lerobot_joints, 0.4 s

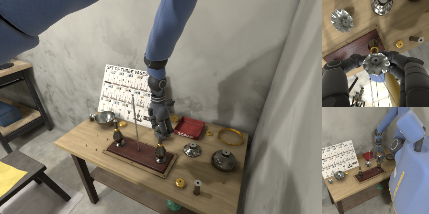R joints 32 122 -88 123 -37 0 -84, 151 -760 921, -5 1 -100, -100 7 6, 15, tips 0 -22 158, 15 16 160, -15 17 160. Torso joints 807. Base. Camera -375 -378 1493, 67 -50 -54, -61 -79 -2
{"j1.pos": 32.0, "j2.pos": 121.6, "j3.pos": -87.6, "j4.pos": 123.3, "j5.pos": -37.2, "j6.pos": -0.2, "j7.pos": -83.7, "grip.pos": 10, "thumb_x.pos": 0.0, "thumb_y.pos": -21.6, "thumb_z.pos": 157.9, "index_x.pos": 15.2, "index_y.pos": 15.6, "index_z.pos": 159.9, "middle_x.pos": -15.2, "middle_y.pos": 16.9, "middle_z.pos": 160.2, "t1.pos": 807.1, "forward.pos": 0.0, "left.pos": 0.0, "turn_left.pos": 0.0}

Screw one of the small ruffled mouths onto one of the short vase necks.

{"j1.pos": 38.0, "j2.pos": 121.9, "j3.pos": -90.9, "j4.pos": 122.1, "j5.pos": -38.7, "j6.pos": 2.0, "j7.pos": -39.5, "grip.pos": 0, "thumb_x.pos": 0.0, "thumb_y.pos": -16.6, "thumb_z.pos": 156.7, "index_x.pos": 15.2, "index_y.pos": 9.5, "index_z.pos": 157.4, "middle_x.pos": -15.2, "middle_y.pos": 9.7, "middle_z.pos": 157.0, "t1.pos": 807.5, "forward.pos": 0.0, "left.pos": 0.0, "turn_left.pos": 0.0}
